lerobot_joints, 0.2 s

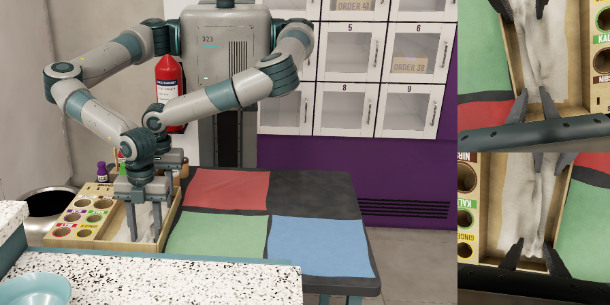R joints 84 31 -100 82 86 -76 -123, 682 -196 21, 0 0 -100, 8 100 0, 51. L joints 89 -9 -110 84 -88 70 88, 509 -177 23, 0 0 -100, -8 -100 0, 29. Torso joints 717. Base. Camera 1724 40 731, -91 -2 -41, -2 100 -1
{"right_j1.pos": 83.7, "right_j2.pos": 30.9, "right_j3.pos": -99.7, "right_j4.pos": 82.1, "right_j5.pos": 85.9, "right_j6.pos": -76.4, "right_j7.pos": -123.4, "right_grip.pos": 40, "left_j1.pos": 89.4, "left_j2.pos": -8.9, "left_j3.pos": -109.8, "left_j4.pos": 84.0, "left_j5.pos": -88.5, "left_j6.pos": 70.1, "left_j7.pos": 88.3, "left_grip.pos": 23, "t1.pos": 716.7, "forward.pos": 0.0, "left.pos": 0.0, "turn_left.pos": 0.0}

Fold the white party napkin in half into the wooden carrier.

{"right_j1.pos": 83.4, "right_j2.pos": 31.6, "right_j3.pos": -99.7, "right_j4.pos": 82.2, "right_j5.pos": 85.8, "right_j6.pos": -76.2, "right_j7.pos": -124.0, "right_grip.pos": 46, "left_j1.pos": 89.4, "left_j2.pos": -8.9, "left_j3.pos": -109.8, "left_j4.pos": 83.9, "left_j5.pos": -88.4, "left_j6.pos": 70.1, "left_j7.pos": 88.2, "left_grip.pos": 23, "t1.pos": 716.4, "forward.pos": -0.1, "left.pos": 0.0, "turn_left.pos": 0.0}
